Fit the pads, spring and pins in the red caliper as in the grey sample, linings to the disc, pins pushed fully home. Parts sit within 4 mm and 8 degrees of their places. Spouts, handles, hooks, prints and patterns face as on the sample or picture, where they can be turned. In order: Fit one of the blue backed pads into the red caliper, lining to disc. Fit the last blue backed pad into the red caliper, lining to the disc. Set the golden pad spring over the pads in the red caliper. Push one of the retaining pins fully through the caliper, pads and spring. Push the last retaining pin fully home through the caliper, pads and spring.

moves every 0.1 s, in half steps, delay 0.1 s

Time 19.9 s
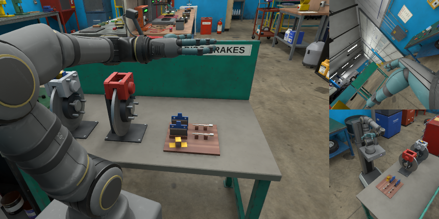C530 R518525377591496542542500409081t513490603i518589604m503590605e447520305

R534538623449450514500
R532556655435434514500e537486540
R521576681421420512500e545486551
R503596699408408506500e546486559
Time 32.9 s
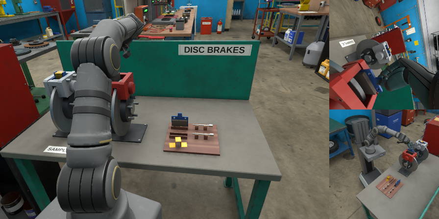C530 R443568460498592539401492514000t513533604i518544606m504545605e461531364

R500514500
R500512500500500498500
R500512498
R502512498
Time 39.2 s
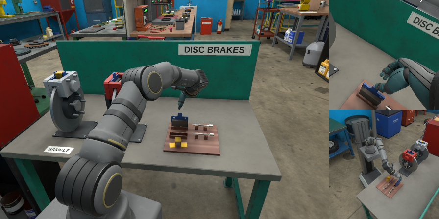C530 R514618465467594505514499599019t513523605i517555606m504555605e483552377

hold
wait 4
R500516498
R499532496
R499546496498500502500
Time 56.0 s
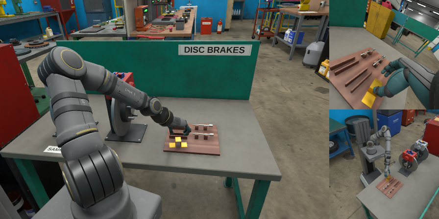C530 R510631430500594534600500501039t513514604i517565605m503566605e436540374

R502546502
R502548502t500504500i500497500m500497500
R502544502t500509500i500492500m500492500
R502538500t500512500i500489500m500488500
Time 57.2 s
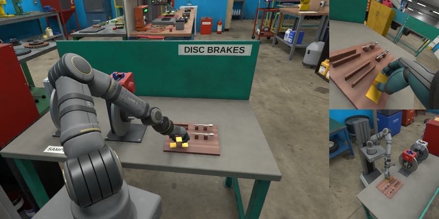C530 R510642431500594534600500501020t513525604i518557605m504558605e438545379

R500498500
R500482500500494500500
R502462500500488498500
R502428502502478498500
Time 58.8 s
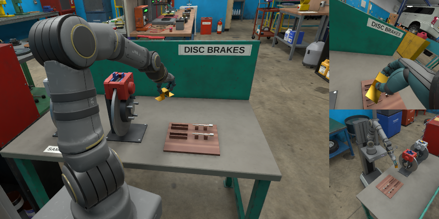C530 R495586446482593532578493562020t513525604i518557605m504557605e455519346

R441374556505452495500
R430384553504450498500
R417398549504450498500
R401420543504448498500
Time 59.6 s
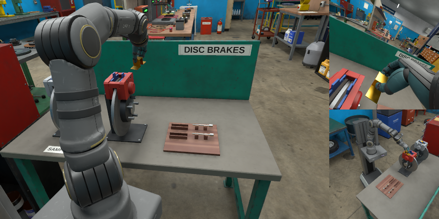C530 R468559460471593524536487592020t513525604i518557605m504557605e456519347

R386520504504460498500
R418528502502472498500
R450532500
R478524499
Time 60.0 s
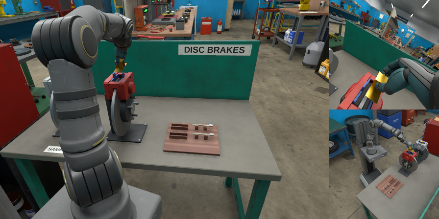C530 R450562460469593520517485597020t513525604i518557605m504557605e455519347

R492514499
hold
Rt503517494m499493497
hold
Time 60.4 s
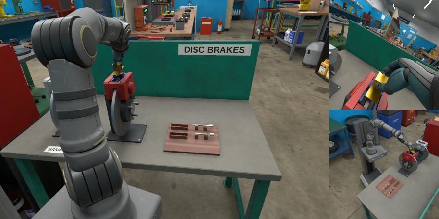C530 R448564460468593519515485598020t513525604i518557605m504557605e454519347

hold
hold
Rm501495498
hold
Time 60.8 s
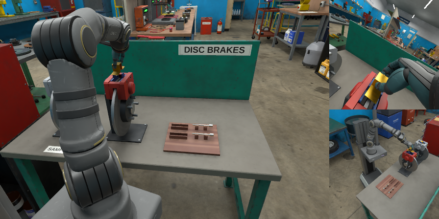C530 R448564460468593519515485598020t514524604i517557605m503557604e454519347

hold
R502500500502496500500
R504500498504492499500
R504502498504490498500
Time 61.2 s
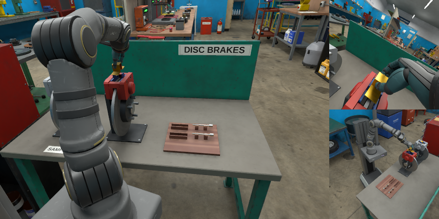C530 R448564460468593519514485598020t514524604i518557605m503557604e454519348

R504504498
R502508498
R502512500500498500500
R502514500t500517494
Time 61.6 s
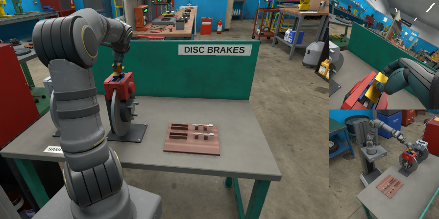C530 R448565460469593519510483598020t514524604i518557605m503557604e455519347

R504514499
R504516499
R502516500
R502516500
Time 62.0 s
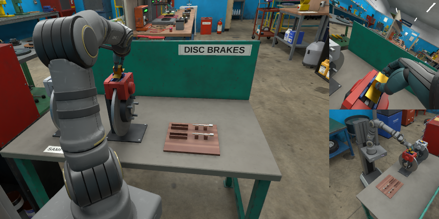C530 R448568460468593519510483598020t513524604i518557605m503557604e455519348

R502516500
R502514500
R502514500
R502514498
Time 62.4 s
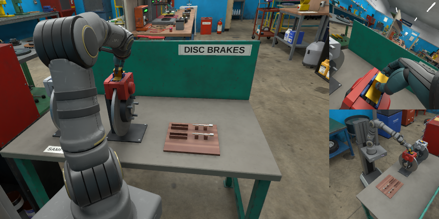C530 R448570460468593519510483598020t513525604i518557605m503557604e455519348

R501516496498500500500
R501516494
R501516496494500501500
R502516500488500502500
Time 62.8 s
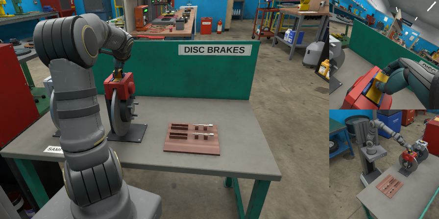C530 R448572459468593519510484598019t514526603i518558605m503558604e455519348

R504516503484500502500t499514496i500485496m500493498
R504496499504500499500
hold
hold
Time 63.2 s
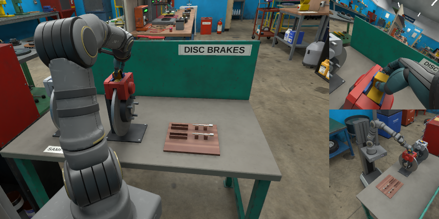C530 R448573459468594515510488599020t515525604i519558605m503557605e454520350

hold
hold
R504500499500500500500
R504494499t499516495i499487496
R504482499
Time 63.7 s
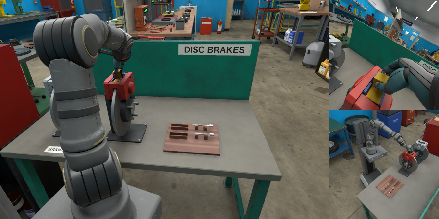C530 R448572459468593518510484598020t515525604i519557605m503557605e455520348

R504472499
R502462500
R502462500
R502464502502500500500
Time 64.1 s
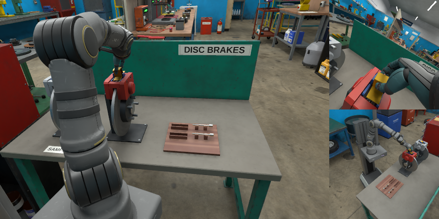C530 R448569459468593518510484598020t513524604i518556605m503557605e455519348

R504474503
R504482503
hold
R502496500
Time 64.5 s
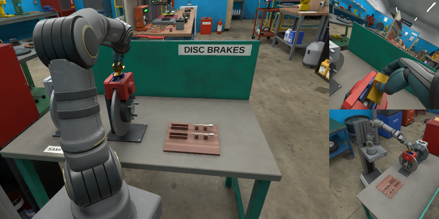C530 R449565460469593519510483598020t512524604i518556605m503557605e455519347

hold
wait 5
R502500500501502506500t502517494
R504500499501502510500
R504502499504502518500
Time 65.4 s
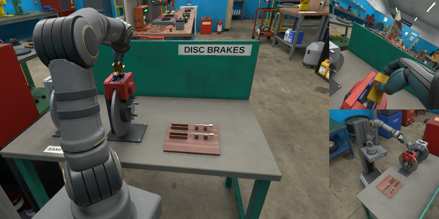C530 R448564460468593519510483598020t512524604i518556605m503557605e455519347

R504502499505502522500
R504502499507502525500
R506502499505504526500
R506502501505504522500
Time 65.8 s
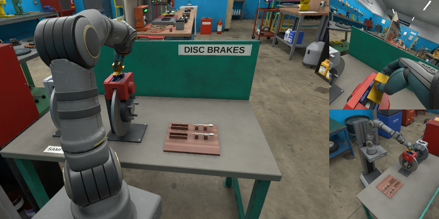C530 R448565460459589521513482598020t512524604i518556605m503557605e456519347

R504502501504502516500
hold
R502500500
R502498500500500502500
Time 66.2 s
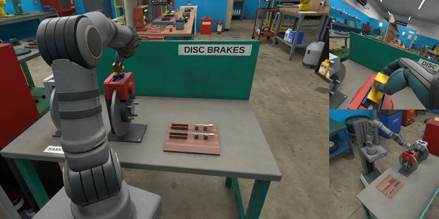C530 R449565460451584524516482597020t512524604i518556605m503557605e457519347

hold
Rt503517495
hold
hold
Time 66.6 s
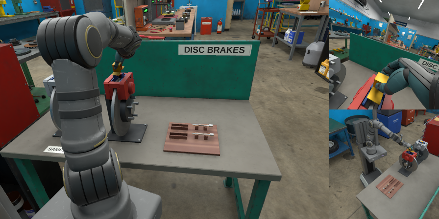C530 R449565460451583524516482597020t513524604i518556605m503557605e457519347

hold
hold
R502502500
R502504498
R502508498
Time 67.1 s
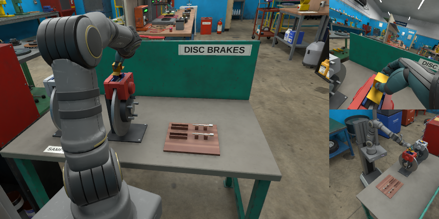C530 R449565460451583524516482597020t513524604i518556605m503557605e457519347

R502512498
R502514500
R502516500
R502516500
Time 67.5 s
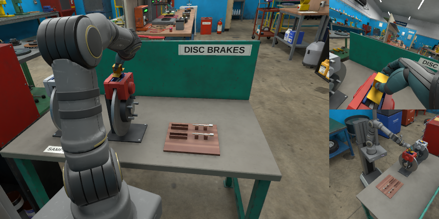C530 R449567460451583524516482597020t513524604i518556605m503557605e457519347

R502516500
R500516500
R500516500
R502514500
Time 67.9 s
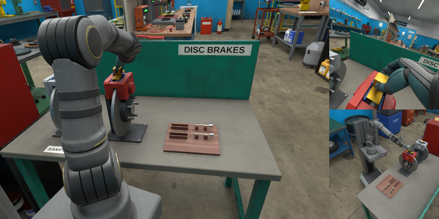C530 R448570460451583524516482597020t513524604i518556605m503557605e457519347

R502514500
R502514498
R501516496
R499516494498500500500
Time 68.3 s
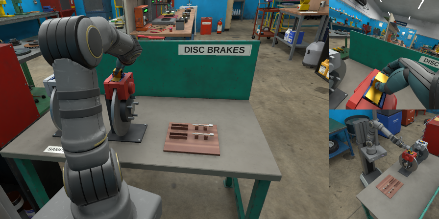C530 R449572459450583524516482597020t514524604i518557605m503556605e457519348

R499516496492500501500
R502498500500500500500
Rt499514495i499485495
hold
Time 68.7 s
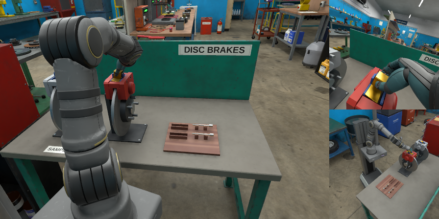C530 R449573459450584523517483597020t515526604i518558605m503558605e457519348

hold
hold
hold
hold
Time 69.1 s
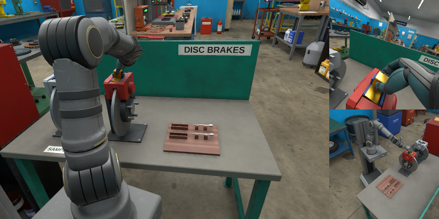C530 R449572459450583524517482597020t515525604i518557605m503557605e457519348

R500490500
R500480500
R502470500
R502464502t500517495i499488497
R502466502
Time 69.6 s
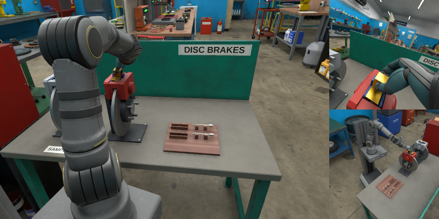C530 R449570459450583524516482597020t513524604i518556604m503556604e457519347

R499470504502500500500
R498480502
hold
hold
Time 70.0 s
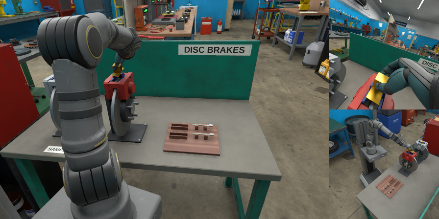C530 R448566460451583525517481597020t513524604i518556605m503556604e457519346

hold
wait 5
R502498502499502494500
R500498502500502486500
R498498502502504484500
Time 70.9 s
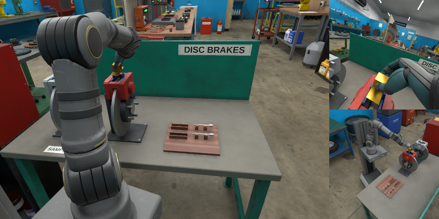C530 R448565460451583525517481597020t513524604i518556605m503556604e457519346

R500502500
R500506500501502494500
R502512500
R502514500500500498500
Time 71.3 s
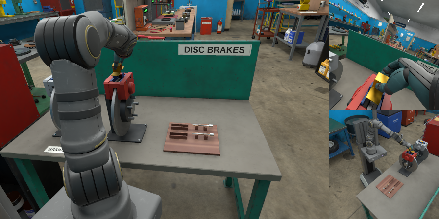C530 R448565460457587526517479596020t513524604i518556605m503556604e457519346

R502516500
R502514500
R502516500
R502516500
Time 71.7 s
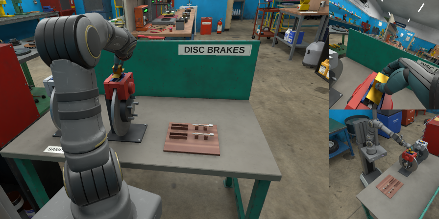C530 R448568460458587526517479596020t513524604i518556605m503556604e457519346

R502516500
R502514500
R502514500
R502514498
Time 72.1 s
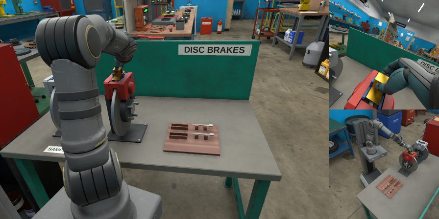C530 R448570460458587526517479596020t513524604i518556605m503556604e457519346

R501514496498500500500
R501514494
R502512498492500501500
R502512502488500502500
